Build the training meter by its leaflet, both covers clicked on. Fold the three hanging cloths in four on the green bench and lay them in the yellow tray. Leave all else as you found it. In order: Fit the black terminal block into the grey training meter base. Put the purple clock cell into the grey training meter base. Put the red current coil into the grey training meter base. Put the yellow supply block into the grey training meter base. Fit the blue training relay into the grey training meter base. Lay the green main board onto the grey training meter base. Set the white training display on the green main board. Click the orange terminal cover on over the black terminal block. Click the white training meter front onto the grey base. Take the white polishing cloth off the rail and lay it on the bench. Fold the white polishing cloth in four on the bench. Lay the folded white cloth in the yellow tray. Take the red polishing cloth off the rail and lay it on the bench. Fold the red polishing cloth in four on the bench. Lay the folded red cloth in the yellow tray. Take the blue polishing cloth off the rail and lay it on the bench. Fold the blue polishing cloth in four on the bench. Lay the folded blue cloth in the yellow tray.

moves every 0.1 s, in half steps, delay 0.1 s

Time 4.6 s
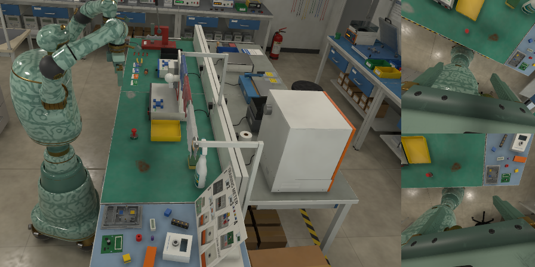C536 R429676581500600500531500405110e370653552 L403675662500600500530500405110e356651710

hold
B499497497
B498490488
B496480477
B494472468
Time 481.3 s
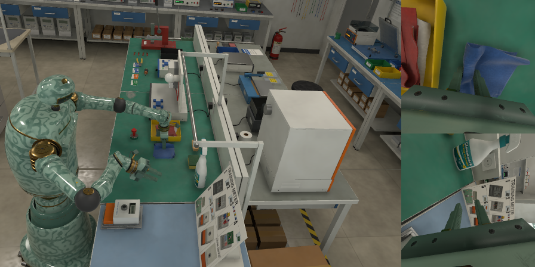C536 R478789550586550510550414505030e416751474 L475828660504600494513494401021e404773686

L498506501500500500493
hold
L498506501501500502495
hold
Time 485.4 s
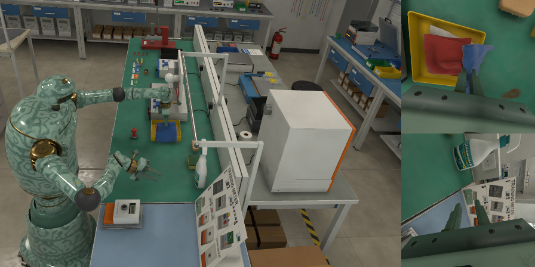C536 R478789550586550510550414505030e416751474 L476803686508599490510489401009e399761697

L497502524
L497500517
L499500508
hold
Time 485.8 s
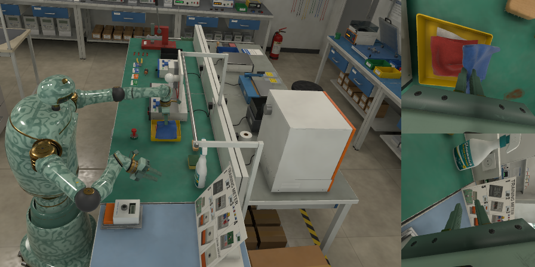C536 R478789550586550510550414505030e416751474 L475804690508599489510488401009e399761697

hold
hold
L498498501
L498500504497500500500
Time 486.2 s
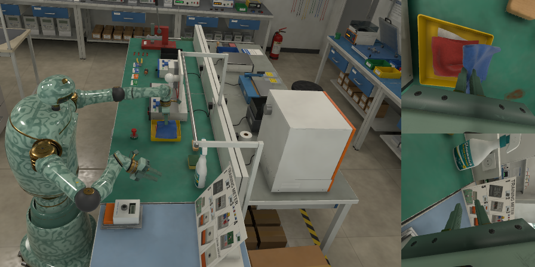C536 R478789550586550510550414505030e416751474 L475804691508599489510488401009e399761697

L497502510
L496504515497500500500
L497504520497500500500
L497506520497500500500
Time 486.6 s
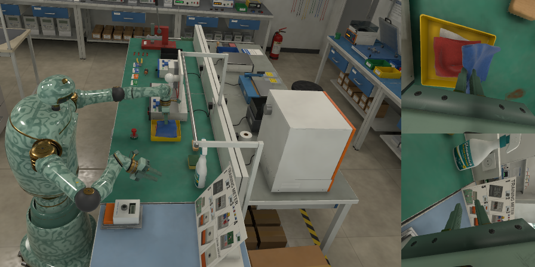C536 R478789550586550510550414505030e416751474 L475805693508599487510486401009e398761697

L497506520497500500500
L497506520496500498500
L497506520496500498500
L498508518497500500500
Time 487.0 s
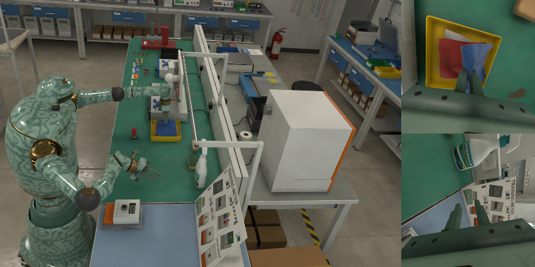C536 R478789550586550510550414505030e416751474 L474806697509598484510483402009e398762698

L498510518496500501500
L497510517494502499500
L496510515494502499500
L497510517
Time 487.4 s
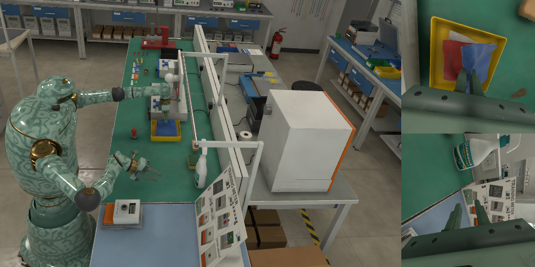C536 R478789550586550510550414505030e416751474 L474809701509598480509480403009e398762698

L499512516494500499500
L499512516
L496514515494500499500
L498514514494500499500
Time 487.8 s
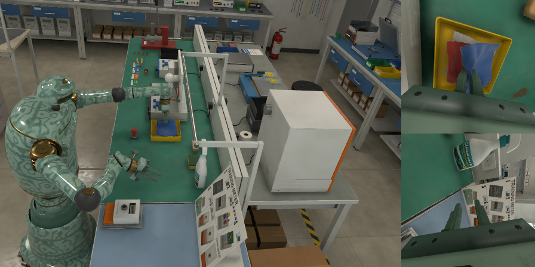C536 R478789550586550510550414505030e416751474 L474812705509597477509476403009e399762697

L498514511494500499500
L500516510494500499500
L497516510
L499512508497500500500
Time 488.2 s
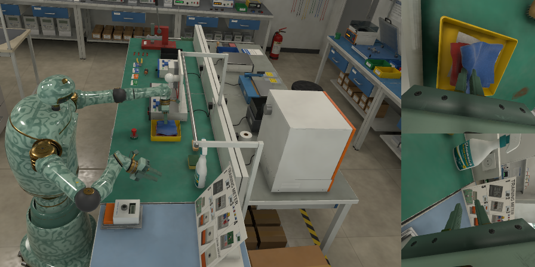C536 R478789550586550510550414505030e416751474 L473816707510596473508472404009e401762694

L499508506497500500500
L498504501
hold
hold
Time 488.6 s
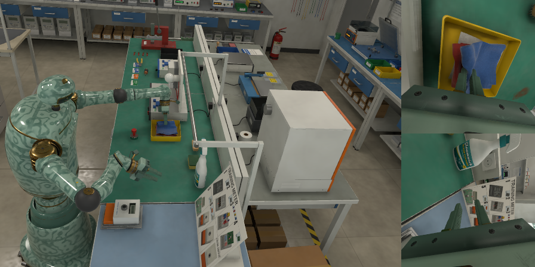C536 R478789550586550510550414505030e416751474 L473817707510595471508471405009e402762693

hold
L500502500
L500504503
L500504503
L498504501500500500510
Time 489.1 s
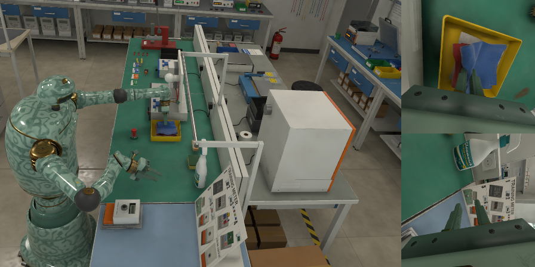C536 R478789550586550510550414505030e416751474 L473818708510595471508471405009e402762693

L500502503
L501500504502500499500
L501498504
L497498507503498500500
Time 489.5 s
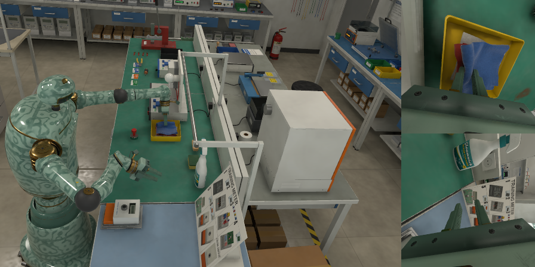C536 R478789550586550510550414505030e416751474 L473818708510595472508471405019e403761692

L497496510506498501500
L498496511508500501500
L498496514508500501500
L498496514507500500500
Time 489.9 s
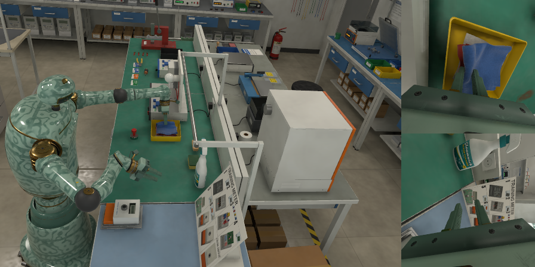C536 R478789550586550510550414505030e416751474 L473818711509597476509475404019e403761693

L496496515507500500500
L496496515508500501503
L498492514510498500500
L496488512509498499500
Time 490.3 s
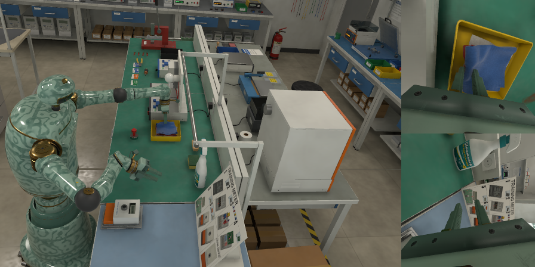C536 R478789550586550510550414505030e416751474 L473818713509598481509480402020e402761693

L495486513509500499500
L495482513509500499504
L497476502509500499500
L494468492509500499505
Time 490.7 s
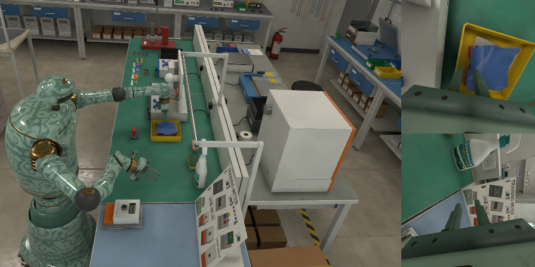C536 R478789550586550510550414505030e416751474 L472814716510599488510487401026e398761698

L492464486509500499500
L491464484506498498505
L491468477504498499500
L492472471504500499504
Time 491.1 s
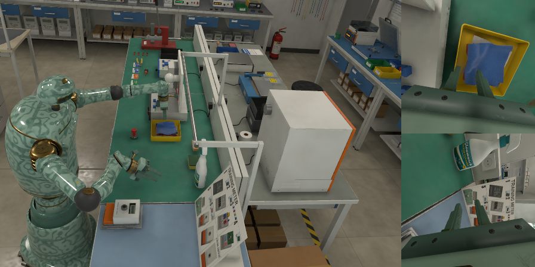C536 R478789550586550510550414505030e416751474 L471807714511599494511493401036e393761702

L491476470506500501500
L491478467504500502505
L490478465504500502500
L491478467503500500505
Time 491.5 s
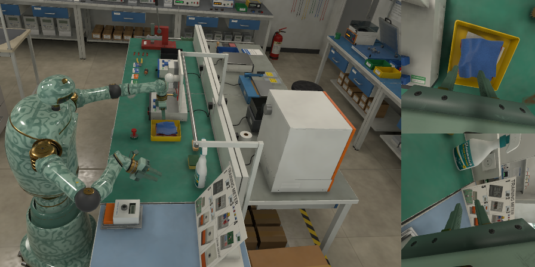C536 R478789550586550510550414505030e416751474 L470803708511599498511496401045e392760704

L491478467503500500500
L491480470503500500500
L493486480503500500500
L497494492
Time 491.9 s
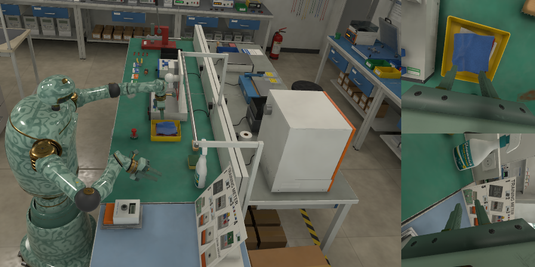C536 R478789550586550510550414505030e416751474 L468798701511599500511499401050e391759705

hold
hold
R494492502500500500509 L490492497499500498507
R490486503500500500525 L481484491500500497519
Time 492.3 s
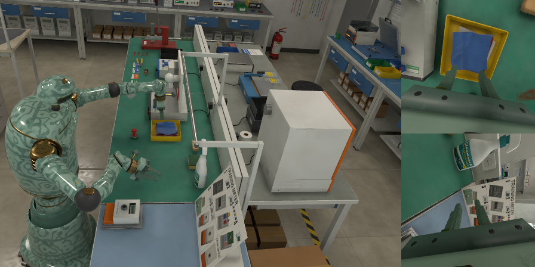C536 R478789550586550510550414505030e416751474 L468798700511599501511500401050e391759705

R485480506 L470476485501500494500
R485476506500500500516 L463472482500500493512
R483472507 L460472482500500493500
R480472507500500500516 L459472480500500493512
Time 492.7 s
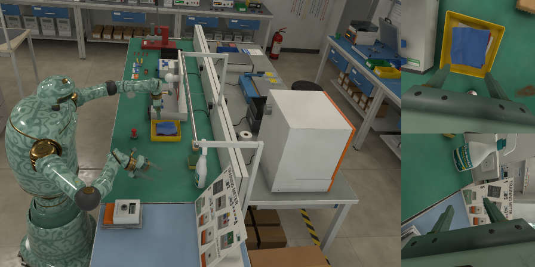C536 R475785551586550510550414505071e416749475 L462793697515599502511500401081e385758710

R480474507 L459470480501500494500
R481474508500500500516 L459470480501500494512
R481472508 L462470481500500493500
R481474508499500498507 L463472482498500494505
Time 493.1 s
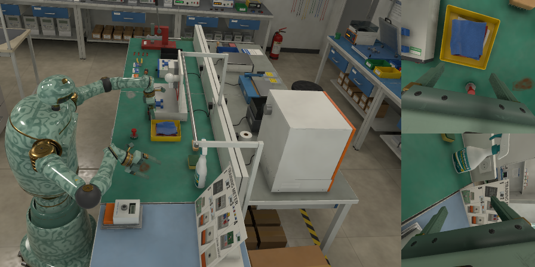C536 R472779553586550510550414505103e417747475 L454787694520598503511501401105e377755715

R486478505 L468476486499500496500
R490486503 L477482489500500497500
hold
R498496501 L496496498
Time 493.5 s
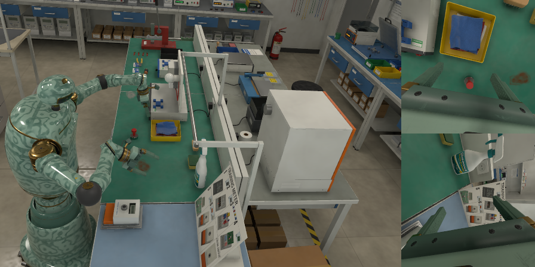C536 R469775554586550510550413506110e417744476 L448782690524597503511500401110e372753717

R500498500
hold
hold
hold
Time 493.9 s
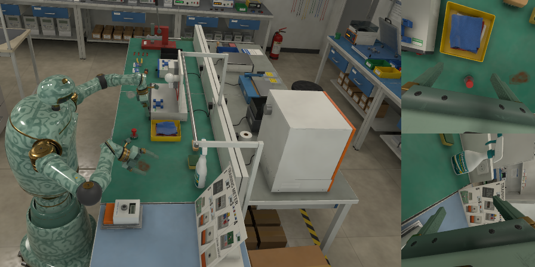C536 R468775554586550510550413506110e417744476 L447782690524597503511500401110e372753717

hold
hold
hold
hold
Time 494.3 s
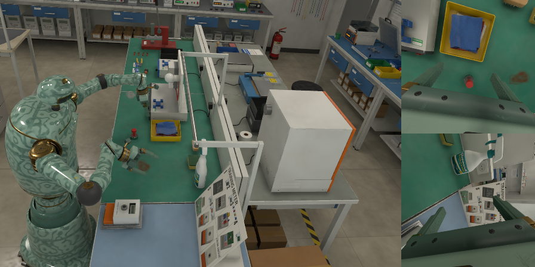C536 R468775554586550510550413506110e417744476 L447782690524597503511500401110e372753717

hold
hold
hold
hold
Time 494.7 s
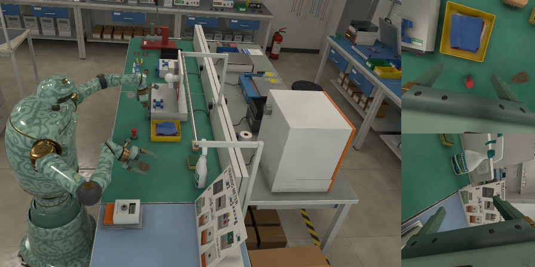C536 R468775554586550510550413506110e417744476 L447782690524597503511500401110e372753717

done
